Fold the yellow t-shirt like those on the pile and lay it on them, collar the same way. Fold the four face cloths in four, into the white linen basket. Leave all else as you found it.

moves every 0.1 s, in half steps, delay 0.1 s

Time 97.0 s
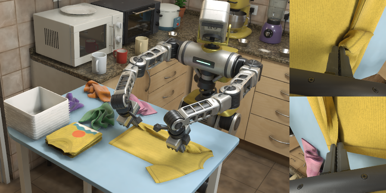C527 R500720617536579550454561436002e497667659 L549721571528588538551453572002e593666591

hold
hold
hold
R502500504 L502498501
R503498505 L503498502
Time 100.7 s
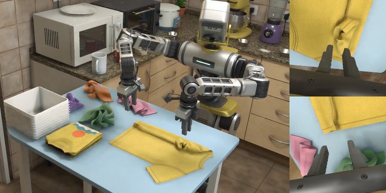C527 R492696613510598514443517420040e483639678 L551699572506599508558490581010e616649583

L520536552486500512500
L517544547491500508500
R500500500 L516548541495500503497
L512556527
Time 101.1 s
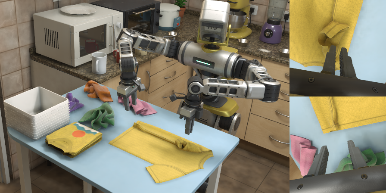C527 R492696613510598514443517420040e483639678 L555707582499600499559502581004e627651581

L504560514
L499552504
L497536500
L497518500
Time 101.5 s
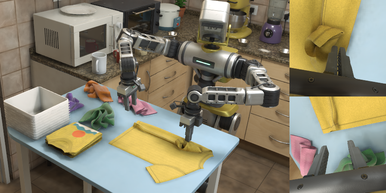C527 R492696613510598514443517420040e483639678 L556717585499600498559502581004e628656580

hold
L500500500
L500500500500500500497
hold
